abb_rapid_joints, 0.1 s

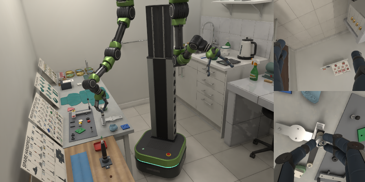R joints 4 37 37 15 -109 23, 597 -229 933, 3 0 -100, 89 -45 2, 12, tips 0 -14 145, 12 15 146, -12 15 146. L joints 36 -4 134 -45 -79 -108, 389 562 1230, 41 46 -79, -38 87 31, 126, tips 0 75 145, 12 -74 147, -12 -74 147. Torso joints 827. Base. Camera 1800 676 1705, -82 -41 -40, -42 91 -8
T_ROB_R: MoveAbsJ [4.1,36.8,36.8,15.4,-109.0,22.9], vmax, fine, tool0;
T_ROB_R: g_MoveTo 11.8;
T_ROB_R: Set_thumb [0.0,-14.0,145.2];
T_ROB_R: Set_index [11.5,14.8,146.1];
T_ROB_R: Set_middle [-11.5,15.0,145.9];
T_ROB_L: MoveAbsJ [36.2,-3.6,134.0,-45.0,-79.2,-108.1], vmax, fine, tool0;
T_ROB_L: g_MoveTo 126.1;
T_ROB_L: Set_thumb [0.0,75.2,145.4];
T_ROB_L: Set_index [11.5,-74.0,146.6];
T_ROB_L: Set_middle [-11.5,-74.0,146.6];
Set_torso [827.2];
Set_base [0.0,0.0,0.0];

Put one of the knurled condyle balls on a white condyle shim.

T_ROB_R: MoveAbsJ [3.7,36.8,36.1,15.6,-107.6,23.4], vmax, fine, tool0;
T_ROB_R: g_MoveTo 0.0;
T_ROB_R: Set_thumb [0.0,-5.5,142.0];
T_ROB_R: Set_index [11.5,6.1,142.6];
T_ROB_R: Set_middle [-11.5,7.8,143.0];
T_ROB_L: Set_index [11.5,-74.1,146.5];
T_ROB_L: Set_middle [-11.5,-74.1,146.5];
